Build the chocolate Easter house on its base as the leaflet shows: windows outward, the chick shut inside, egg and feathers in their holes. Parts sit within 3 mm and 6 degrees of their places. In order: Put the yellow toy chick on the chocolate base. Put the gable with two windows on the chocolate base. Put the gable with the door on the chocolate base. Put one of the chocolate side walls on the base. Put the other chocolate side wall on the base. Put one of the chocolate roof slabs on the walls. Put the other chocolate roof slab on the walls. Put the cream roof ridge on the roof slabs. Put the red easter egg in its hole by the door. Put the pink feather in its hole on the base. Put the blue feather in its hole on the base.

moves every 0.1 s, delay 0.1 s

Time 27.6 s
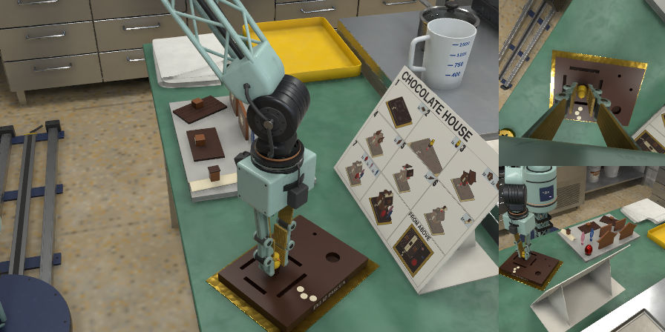C537 R511710458500600500572500569025e435540487

R500506500
R500505500
R500503500
hold
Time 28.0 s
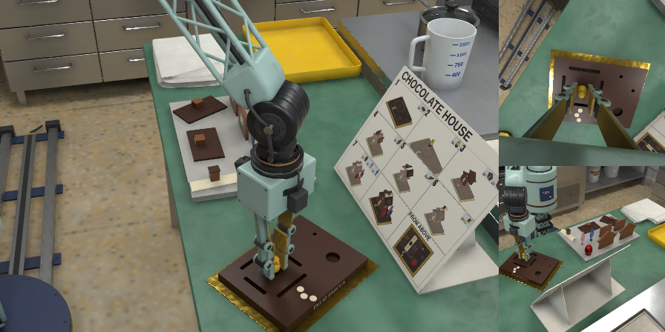C537 R511713458500600500572500569025e436542487

hold
R500501500500499500516
hold
hold
hold
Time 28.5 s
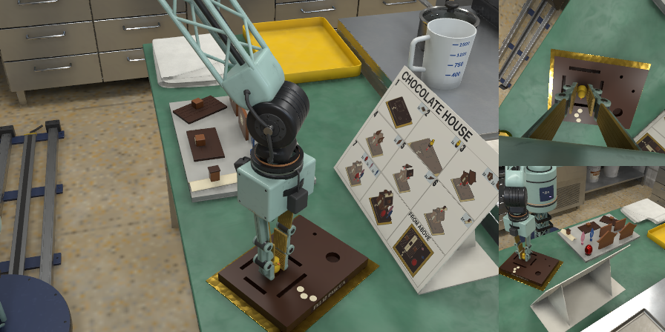C537 R511713458500600500571500570027e436542487

hold
hold
hold
hold
R500489500
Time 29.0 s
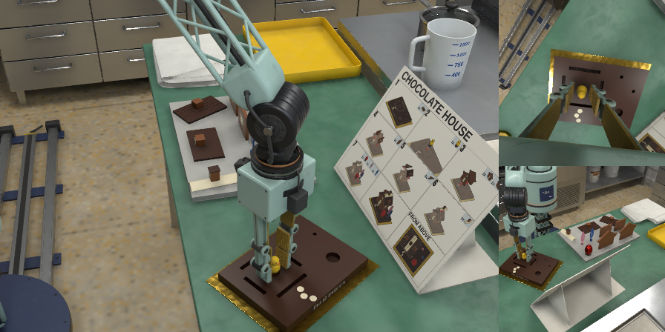C537 R511713458500600500571500570041e436542487

R500479501
R500472503500501500500
R501474509501502500500
R502477525501503501500
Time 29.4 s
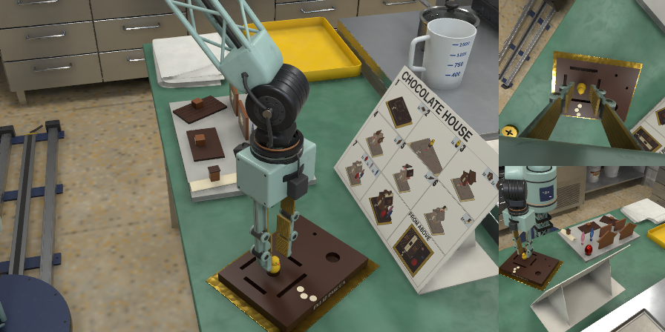C537 R512704459501600500572500569041e433537488

R503481541500505501500
R504486550499507501500
R503488552500507501500
R504490553501507500500
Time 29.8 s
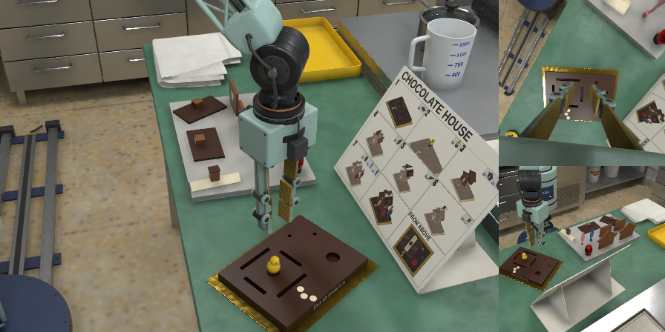C537 R513696477500600499578500563041e431530499

R505490553501507500500
R504489553501507501500
R504491552501507501500
R503491552502507500500
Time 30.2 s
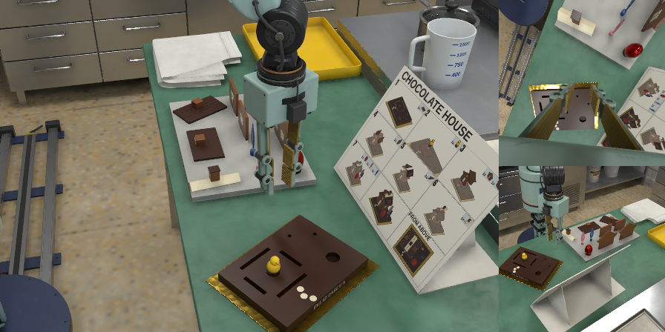C537 R515692500500600499584501554041e430526513

R503491553502507500500
R504491553501507500500
R504491553501507501500
R503491553502507500500
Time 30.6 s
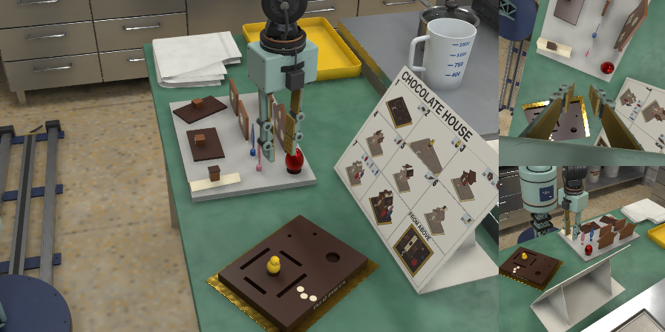C537 R517688524500600498590500544041e429524527

R504492553502507500500
R504492553502507500500
R504492553501507500500
R504492553501507500500
